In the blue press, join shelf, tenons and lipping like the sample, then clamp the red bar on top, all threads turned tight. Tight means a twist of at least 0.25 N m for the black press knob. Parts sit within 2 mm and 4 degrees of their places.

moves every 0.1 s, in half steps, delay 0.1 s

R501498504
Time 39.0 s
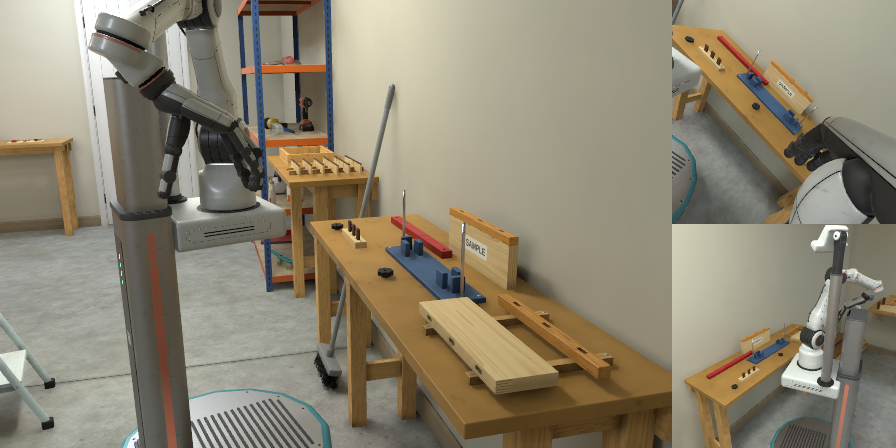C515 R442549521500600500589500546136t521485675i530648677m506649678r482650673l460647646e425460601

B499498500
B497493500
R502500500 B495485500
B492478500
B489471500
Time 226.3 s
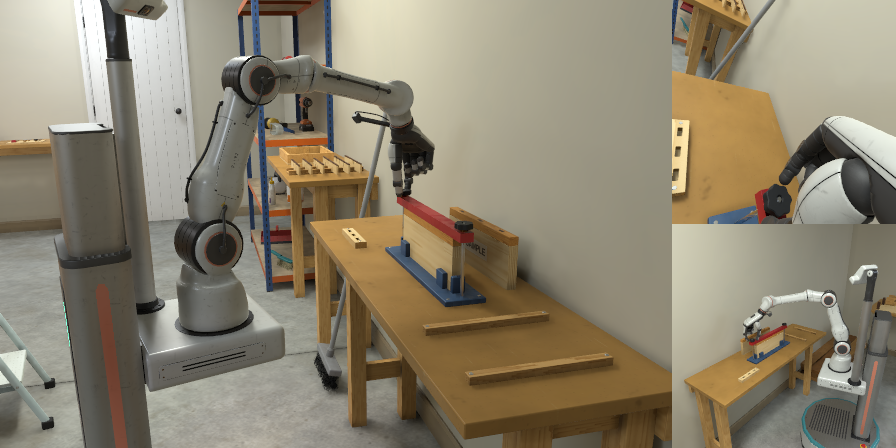C515 R550579661499600500546500589027t522533677i522601678m508561605r486557594l470555585e458503567

hold
hold
R498496498500502500500t500503500i500498500
R498496498500506500500t500509500i500492500
R498498498500506498500t500512500i500489500
R500498498500506498500t499512500i500488500
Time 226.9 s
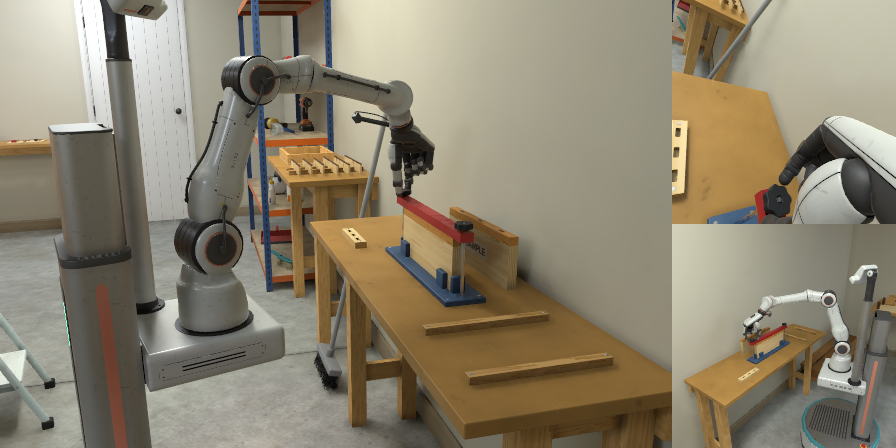C515 R550579661499600500548500588023t522536677i522599678m508561605r486557594l470555585e457503567

R500498498500508500500t500505499i500495499
R500500498500510500500t501517495i502484495m500500496r500500496l501501497
R500500498500520500500t503529489i504472489l501501496
R499498496500532500500t504534488i505469488m501500495r500500496
R499498496500538498500t505535488i505468489m500500495r500500496l501501496
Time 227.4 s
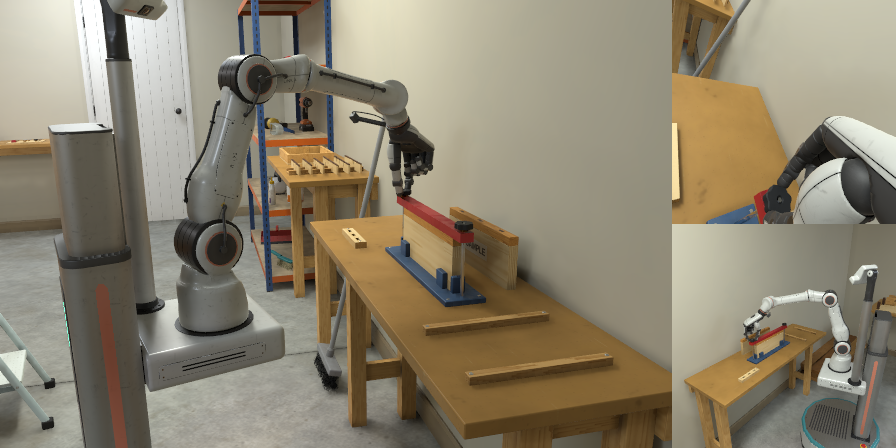C515 R550580661499600500557500582016t520540677i522593678m509562602r486557591l470556582e456502567

R499496496500538498500r500500496
R500496498500538498500m500500496r500500496l501501497
R500496498500540500500t508534488i503468488m500500496r500501496l500501497
R498496498500538500500
R499496496498538498500t509535488m500500496r500501496l500501497
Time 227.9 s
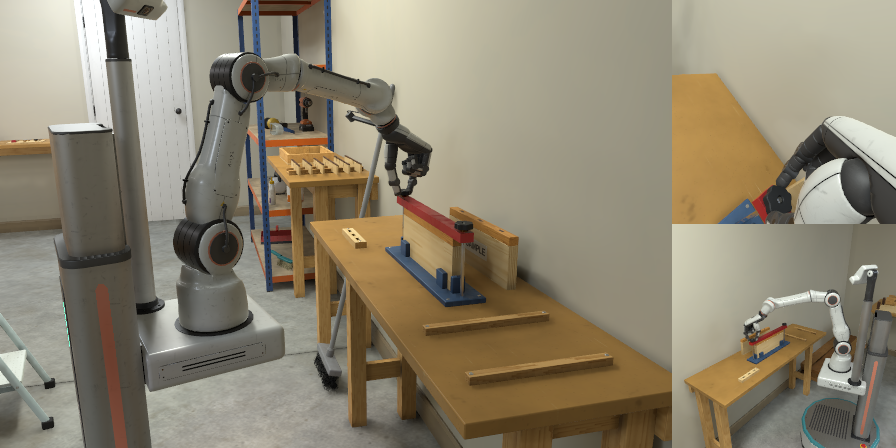C515 R550580661499600501583500556015t518541676i524593678m509562596r486557586l470558577e452501567

R499496496498540498500m500500496r499501496l500501497
R499496496500540500500
R499496496500538500500t509535488m500501497r499502498l500501498
R497496496498538500500
R497496496498540500500
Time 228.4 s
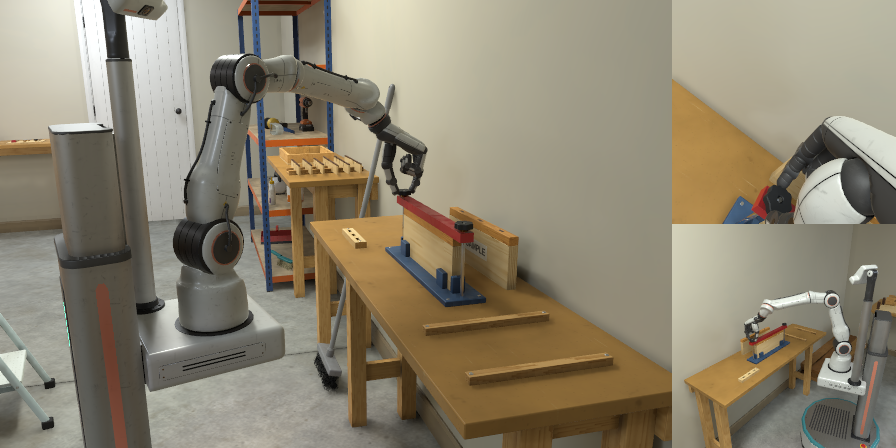C515 R550580661500600501597500523015t518541676i523593678m509562590r486559581l469559573e452502570

R497496496498540500500t510535488m500501499r500502499
R497496496498540500500
R497496496498540500500
R497496496498540500500t512535488
R497496496498538500500
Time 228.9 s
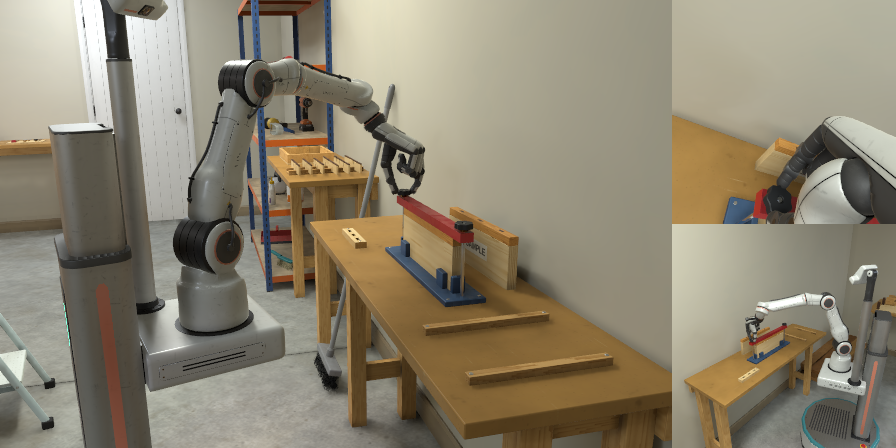C515 R550580661500600501599500486016t517541676i523593678m509564589r486561580l469560572e455505578

R497496496498530500500
R497496496500520502500
R497496494500516502500t514535488i503469489
R497496494498514502500
R497496496498514500500
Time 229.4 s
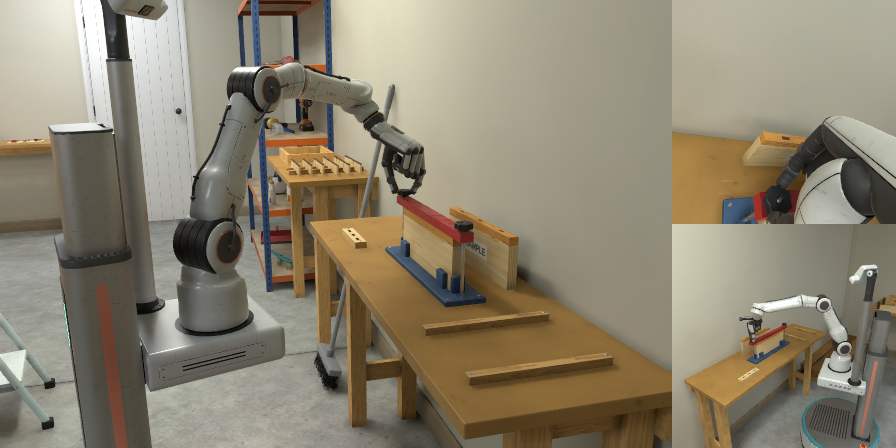C515 R550580661501600501593500463016t517541676i523593678m509564589r486561580l469560572e457508584

R498496498500514500500
R498496498500516502500
R497496496500516502500t513535488
R497496496500514500500
R495496497500516500500
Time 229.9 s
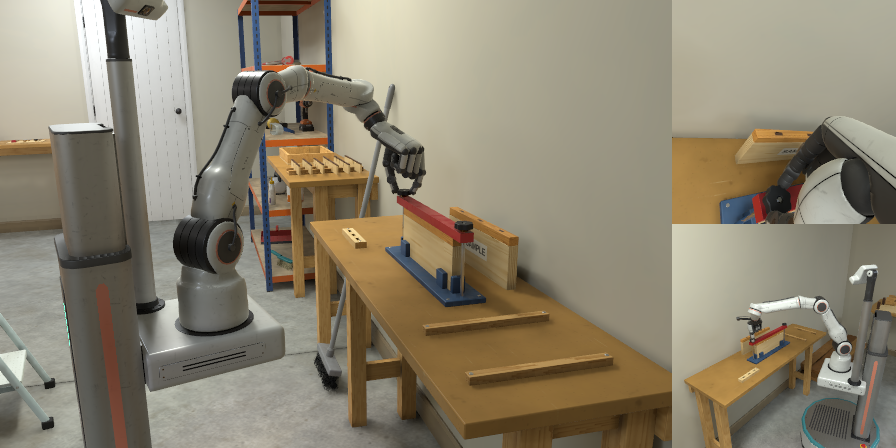C515 R550580661500600501588500452016t518541676i522593678m509564589r486561580l469560572e459510587

R499498496500500500500
Rt516535488
hold
hold
hold
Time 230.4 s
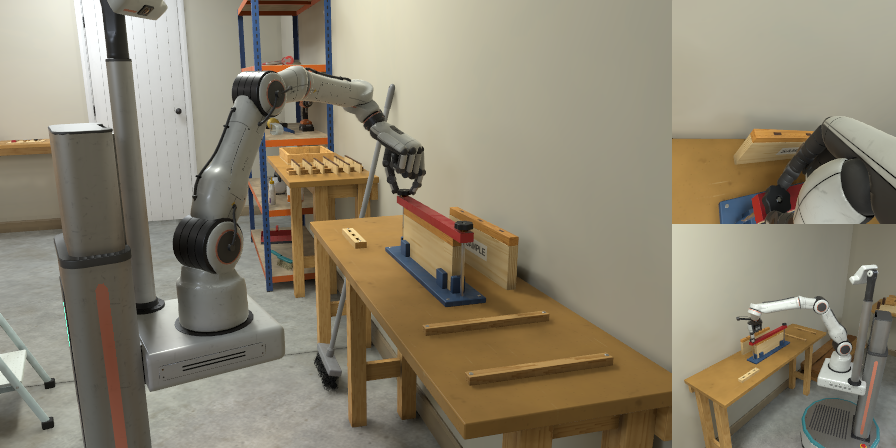C515 R550580661501600500588500452016t519541676i522593678m509564589r486561580l469560572e459510587

Rt515534488i504471490
R498496498t507517496i501486496
Rt500499500i501500500
R500494498i500501500
R499490496t501498500i500501500
R499478496t501498500i500501500
R499464494500500500500t500497500i500502500
R503458475500490500500t501491500i500509500m500499507r500500504l500499502
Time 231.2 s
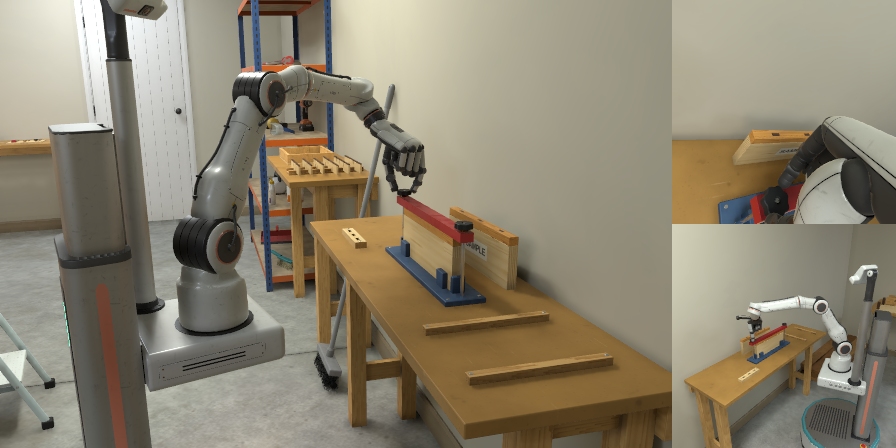C515 R550577661501600501587500451020t518538677i522595678m509564589r486561580l469560572e460511587

R510458452500478500500t502492500i500507500m500497510r500499506l501497507
R513470434500470500500m500497511r500497510l501498505
R516484425500466500500t502499500m500500509r500498506l501498507
R514494425502466500500m500501506l501499506
R513496432502466500500m500500503r500500503
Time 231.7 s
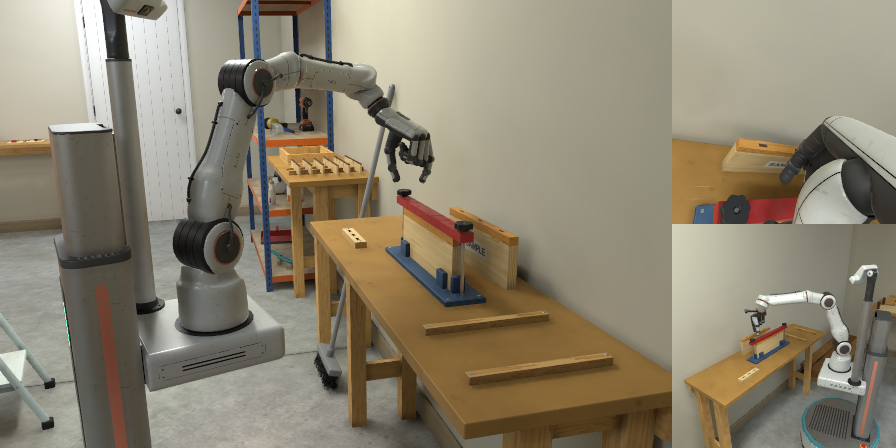C515 R553569648500600500596500471031t520529677i522603678m509561601r486558589l469557579e454503574

R511494434500464500500m500500502
R512496438500464500500r500500503l500500502
R512498440500464498500r500499502
R510498442500464498500m500501501r500499502
R508496444502466500500
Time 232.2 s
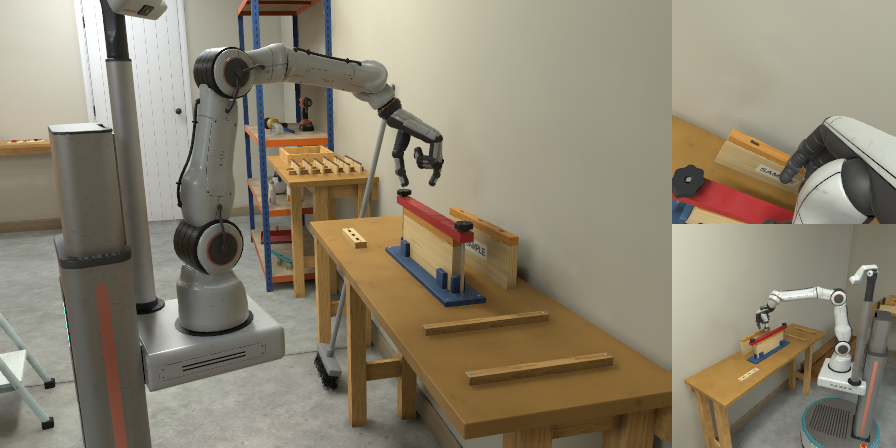C515 R557569631500600500600500505031t521530677i522603678m509561605r486558592l469556585e444499558

R510498444502466500500
R511498446500466500500
R511498446500464500500
R511498446500464500500
R511500446500464500500
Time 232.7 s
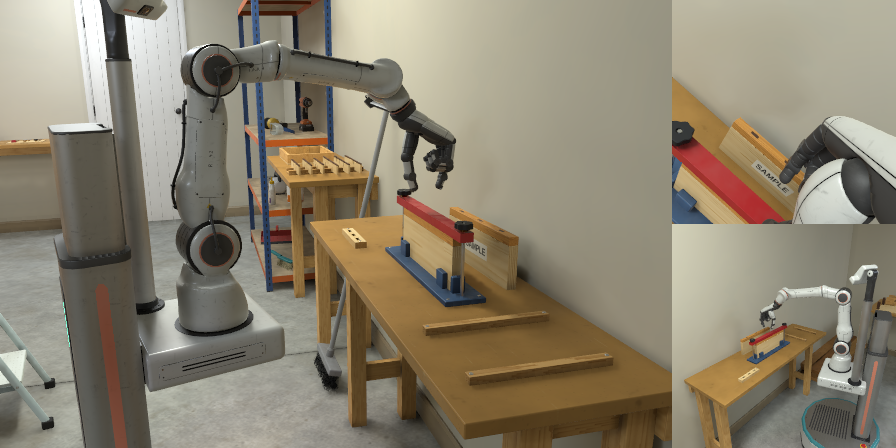C515 R560569617500600500592500538031t521530677i522603678m509562605r486557593l469556585e440498552

R511500446500464500500
R511500446500464500500
R511500448500464500500
R511500448500464502500
R510500444500464502500
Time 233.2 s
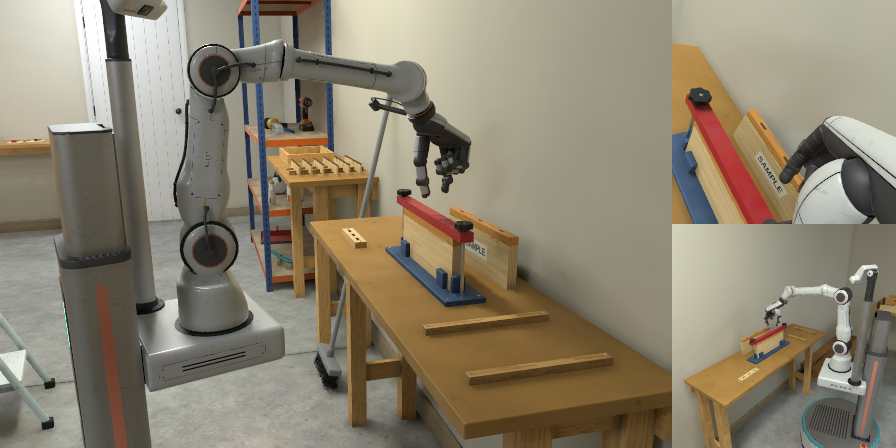C515 R563569602500600500574500568031t521530677i522603678m509562605r486557593l469556585e442498551

R510502444500464500500
R510502444498464500500
R512502442498464502500
R512502438498464502500
R513504436498464502500
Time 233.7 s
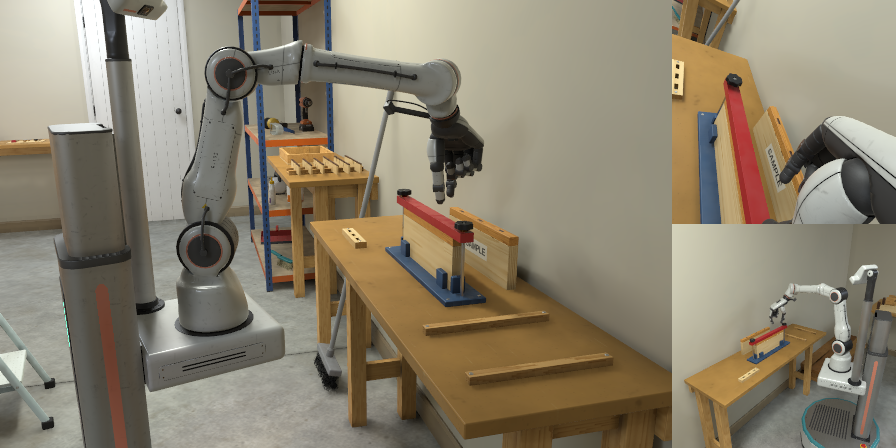C515 R567569587501600501546499589031t521530677i522603678m509562605r486557593l469556585e453500550

R513506432498464502500
R514510425498464502500
R514520427498466502500
R514532438498472502500
R507542461497482505500
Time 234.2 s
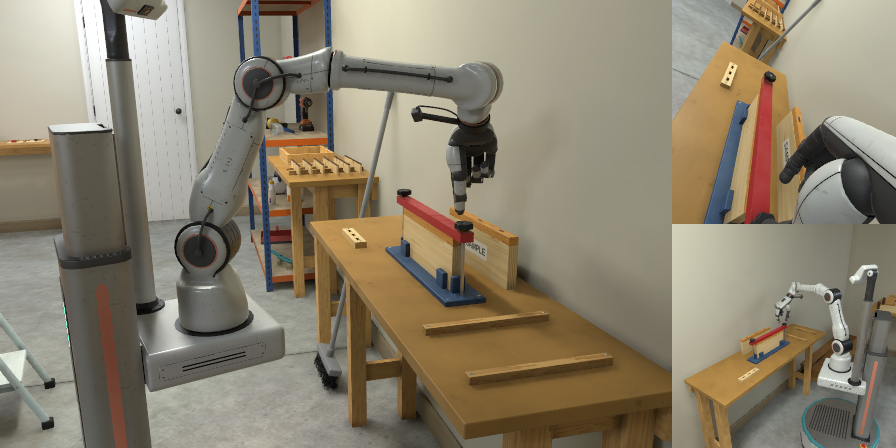C515 R571571568501600501514499599031t521530677i522603678m509562605r486557593l469556585e468505545

R500544486
R496528501
R496508501498500500500
R498496500
hold
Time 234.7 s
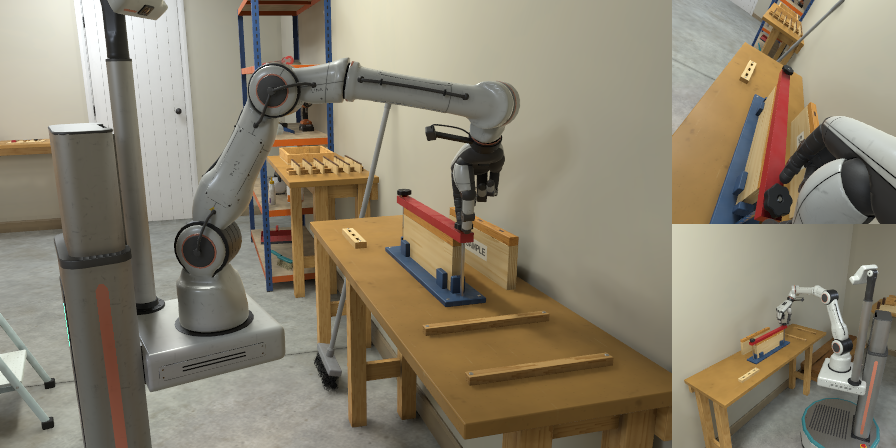C515 R572580563499600500506500600031t521530677i522603678m509562605r486557593l469556585e474507543

Rt500503500i499497500
R498498498500504500500t500509500i499492500
R498498498500508500500t500512500i500488500
R498498500500510500500t500511500i501487500
R498500500500508498500t500511500i500499500
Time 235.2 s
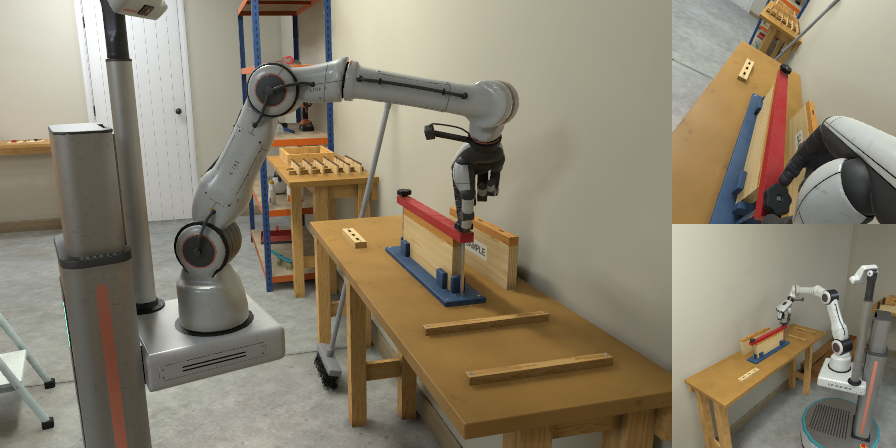C515 R572579563499600500509500600021t521537677i521597678m509562605r486557593l469556585e473507544

R498500498500506498500t501505498i501492498l501500499
R498500498500508500500t502517495i503480494m500500496r500500497l501500497
R498500502500520500500t503527490i505467489r500500496l501500496
R498498500500534498500t504531489i505466488m500500495r500500496
R498498498500540498500t505533489i505466488m500500495r500500496l501501496
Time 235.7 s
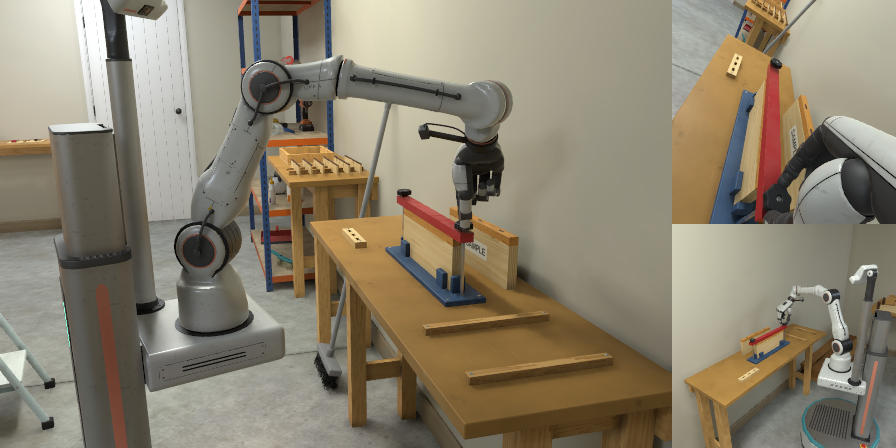C515 R572580564499600500520500598016t520540676i522593678m509562602r486557591l470556582e470505544

R498498498500538498500r500500496
R498498498500538498500m500500496r500501496l501501497
R498498498500538498500t507533489m500500496r500501496l500501497
R498498498500540498500
R498498498498538498500t508533489m500500496r499501496l500501497
